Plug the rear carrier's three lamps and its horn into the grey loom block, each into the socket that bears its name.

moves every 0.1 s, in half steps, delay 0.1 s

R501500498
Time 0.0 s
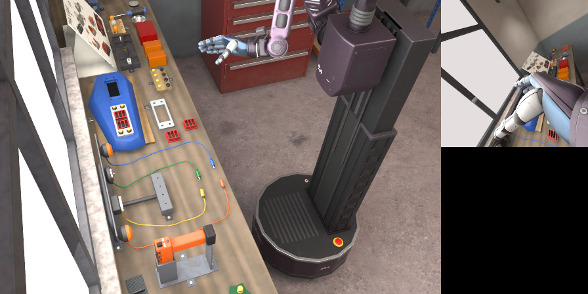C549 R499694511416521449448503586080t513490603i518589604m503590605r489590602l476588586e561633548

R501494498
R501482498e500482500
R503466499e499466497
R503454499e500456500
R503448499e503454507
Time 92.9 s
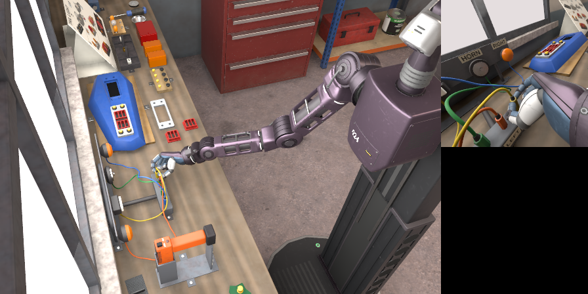C549 R456787467443553437426501568002t515528590i515549591m506537553r491536547l482535543e562746481

R503510495
R503512495
R506514494
R506516494
R506516494
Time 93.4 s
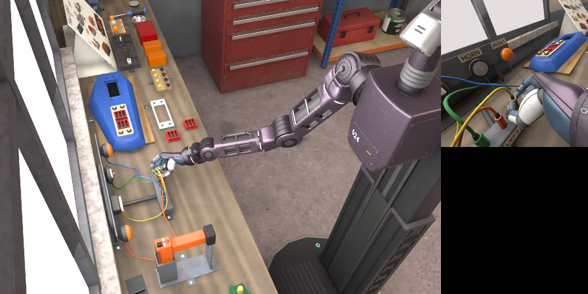C549 R456788467443552437426501568001t516529590i515549592m506538553r491536547l482535543e562745481

R505516496
R505514496t501519488i505478483
R507514497
R508516495
hold
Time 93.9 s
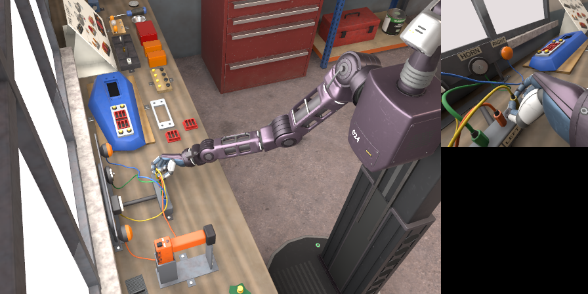C549 R456789467442552437426501568001t517530589i516549592m506538553r491536547l482535543e561745481

hold
R505510496
R504504498
R503498499
R501494498
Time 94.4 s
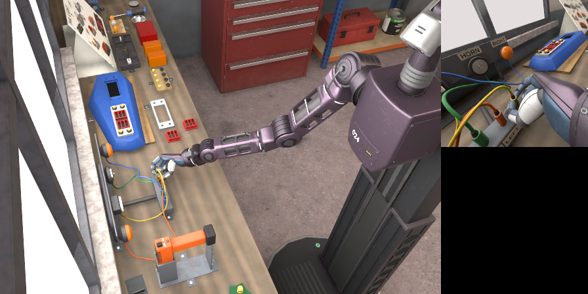C549 R456789467443552437426501568001t517530589i516549592m506538553r491536547l482535543e561745481

R501492498
hold
Rt501517490i504480485m500500499
R503494499t502519488i505479482
hold
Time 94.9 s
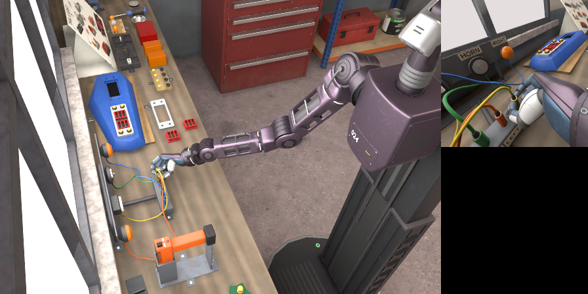C549 R456789467443553437426502568001t515530590i516549592m506538553r491536547l482535543e562746481

hold
R502496501t501510495i502488493
R502498501t501500500i500499500
Rt500498500i499502500
Rt500496500i499504500
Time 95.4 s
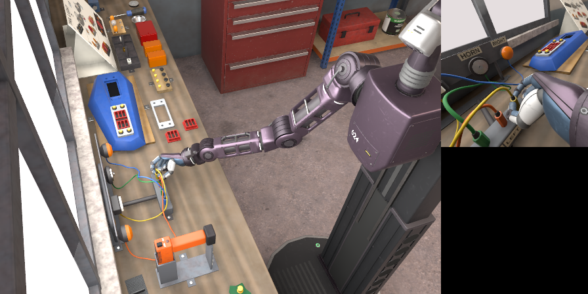C549 R456789467443553437426502568002t515529590i517549592m506538552r491536547l482535543e562746481

Rt499492500i498511499m500499503r500500501l500500501
Rt498479502i497522501m500498506r501497503l501498502
Rt498483502i497518501m500499507r500498505l500498504
R504498500i499510501m500500506r500499503l500499503
R510492506r500500502l500500502
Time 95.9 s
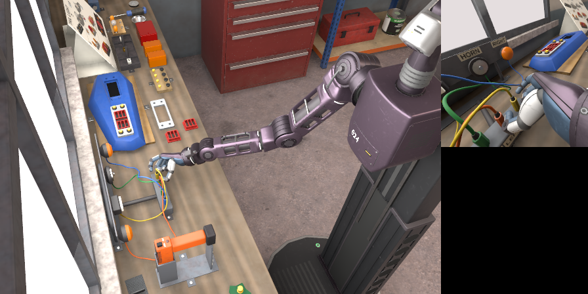C549 R455788467443553437426502568030t513510592i513569593m506536558r492534550l482533545e562745481

R519484514m499500503r500501503l501500501
R527476521t500499501l501500501
R531468521r500500503l500500501
R539458521l500500501e549516523
R548450517l500500501e556516523
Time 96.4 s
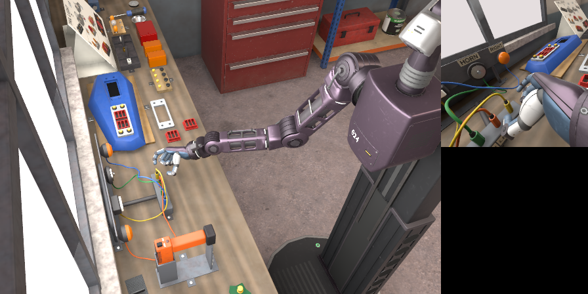C549 R460784472443553437426502568034t513507593i513572594m505536562r492534554l482533548e569748484

R549450516l500500501
R544454513l500500501
R538460511l500500501
R533466508l501500501
R525472506
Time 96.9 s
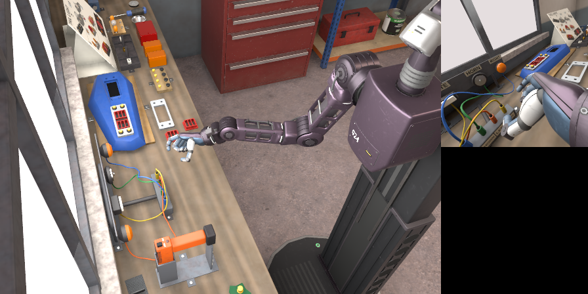C549 R472771476443553437426502568034t513507593i513572594m505537562r492534555l482533549e582752488

R518478504
R511488502
hold
R501500498
hold
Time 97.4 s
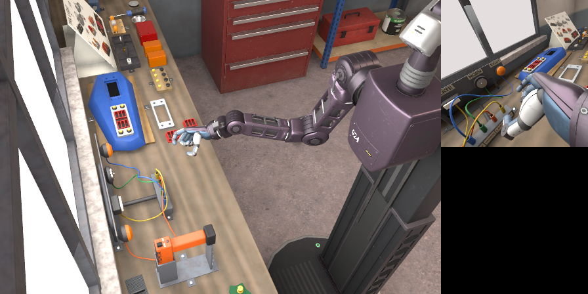C549 R477767478443553437426502568034t513507593i513572594m505537562r492534555l482533550e586752490

hold
hold
hold
hold
hold
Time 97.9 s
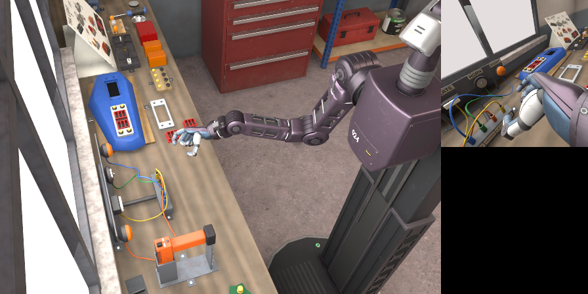C549 R477767478443553437426502568034t513507593i513572594m505537562r492534555l482533550e586752490

hold
hold
hold
hold
hold
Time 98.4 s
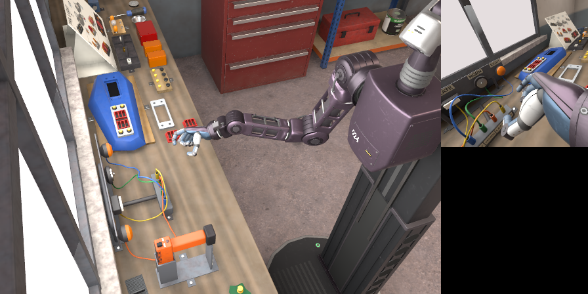C549 R477767478443553437426502568034t513507593i513572594m505537562r492534555l482533550e586752490

done
